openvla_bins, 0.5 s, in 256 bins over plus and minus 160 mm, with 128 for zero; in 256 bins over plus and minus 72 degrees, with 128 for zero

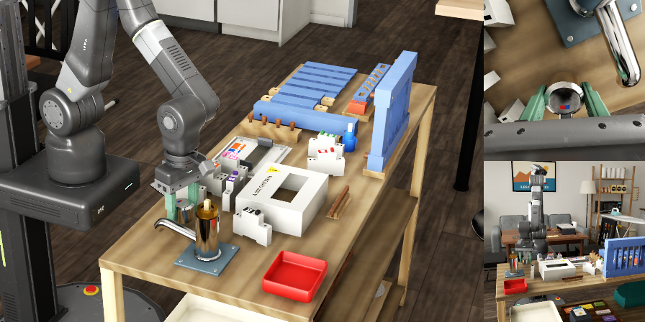R -128 108 1673, -2 88 48, -69 34 -64, 50. Base. Camera 1773, 2 -88 -47

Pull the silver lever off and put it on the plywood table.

128 142 136 128 128 128 152 128 128 128
